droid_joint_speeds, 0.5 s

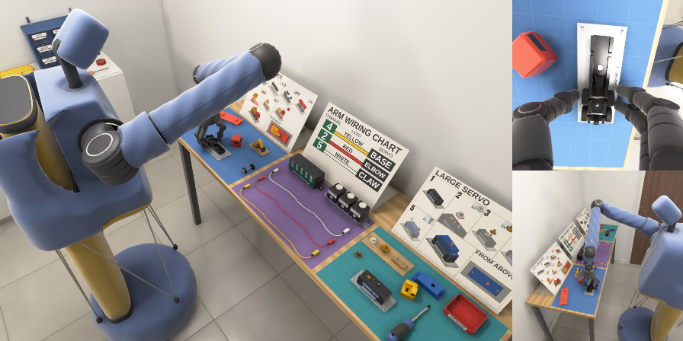R joints 109 1 -115 114 -60 8 14, 545 162 35, -2 0 -100, -99 -13 2, 60, tips 0 -42 176, 15 41 178, -15 41 178. Torso joints 608. Base. Camera 48 -1158 1154, 36 63 -69, 87 -50 0

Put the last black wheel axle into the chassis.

[0.10, 0.10, 0.04, 0.07, -0.02, 0.10, -0.02, 0.56, 0.000, -0.005, 0.000, 0.000, 0.006, 0.000, 0.000, 0.008, 0.001, 0.000, 0.000, 0.000, 0.000]
